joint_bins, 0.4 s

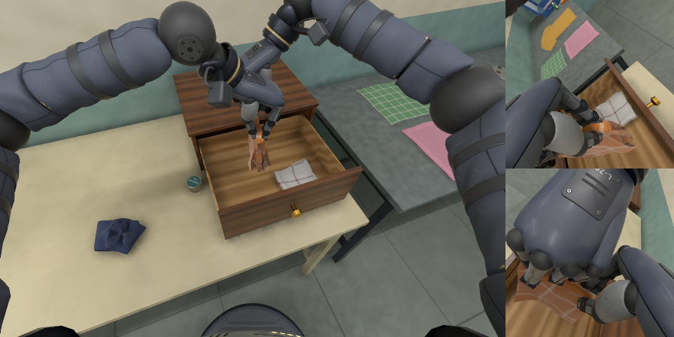R joints 91 18 -77 68 119 -84 -54, 546 3 316, -7 -1 -100, -29 96 1, 0, tips 15 35 125, 24 49 125, 6 50 125, -10 42 57, -22 41 52. L joints 87 30 -74 108 88 -68 4, 468 -20 316, 3 0 -100, -28 96 -1, 0, tips 14 -33 125, 24 -48 125, 6 -47 126, -10 -42 57, -22 -41 52. Torso joints 757. Base. Head 0 53. Camera 126 0 641, 61 0 -80, 0 -100 0

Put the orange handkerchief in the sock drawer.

128 128 128 128 128 128 128 0 128 128 128 128 128 128 128 128 128 128 128 128 128 128 128 128 127 128 127 129 128 125 0 128 128 128 128 128 128 128 128 128 128 128 128 128 128 128 128 131 128 138 128 128
